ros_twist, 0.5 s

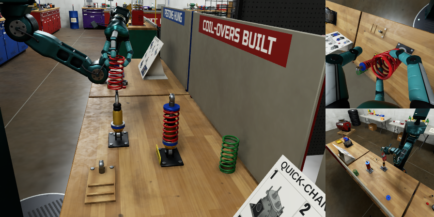R 305 -343 345, -35 -45 -82, 52 63 -57, 68, tips 0 -55 152, 31 18 155, -30 18 155. Base. Camera -209 -1233 566, 60 71 -38, 77 -64 3

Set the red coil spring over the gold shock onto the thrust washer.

twist: {linear: {x: -0.002, y: -0.004, z: -0.091}, angular: {x: 0.01, y: 0.02, z: -0.02}}
gripper: {position: 0.053}
thumb: {thumb_x: 0.000, thumb_y: 0.000, thumb_z: 0.000}
index: {index_x: 0.000, index_y: 0.000, index_z: 0.000}
middle: {middle_x: 0.000, middle_y: 0.000, middle_z: 0.000}
cmd_vel: {linear: {x: 0.000, y: 0.000}, angular: {z: 0.000}}
